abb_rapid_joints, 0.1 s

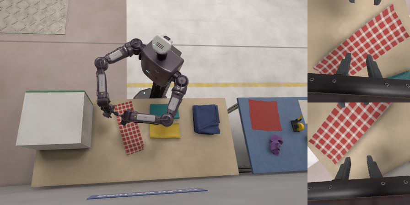R joints 84 23 -100 72 -71 7 34, 545 -84 1050, -5 17 -98, 96 26 0, 36. L joints 79 23 -93 83 -72 -7 73, 514 36 1050, 4 -17 -99, -97 -26 0, 34. Torso joints 933. Base. Camera 758 359 2686, -32 -14 -94, -64 76 10
T_ROB_R: MoveAbsJ [84.0,22.9,-100.0,72.0,-70.9,6.7,34.3], vmax, fine, tool0;
T_ROB_R: g_MoveTo 36.0;
T_ROB_L: MoveAbsJ [78.5,23.0,-92.6,82.6,-71.8,-6.8,73.0], vmax, fine, tool0;
T_ROB_L: g_MoveTo 34.4;
Set_torso [932.6];
Set_base [0.0,0.0,0.0];

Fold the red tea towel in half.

T_ROB_R: MoveAbsJ [84.0,22.8,-100.0,71.7,-70.9,6.7,34.3], vmax, fine, tool0;
T_ROB_L: MoveAbsJ [78.5,22.9,-92.6,82.5,-71.8,-6.7,72.9], vmax, fine, tool0;
Set_base [26.2,-25.5,6.6];
